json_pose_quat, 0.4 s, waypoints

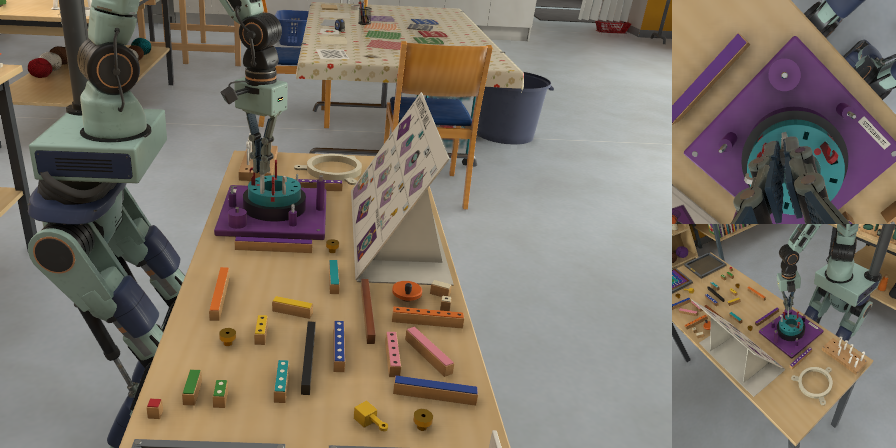R 354 -55 143, 0 -1 -100, -86 50 0, 4. Base. Camera 488 -1375 686, 2 89 -46, 100 0 4
{"arm": {"position": [0.354, -0.055, 0.143], "rotation": [0.002, 0.498, -0.867, 0.003], "gripper": 0.004}, "base": [0.000, 0.000, 0.000]}

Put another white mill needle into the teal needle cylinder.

{"arm": {"position": [0.353, -0.055, 0.115], "gripper": 0.000}}
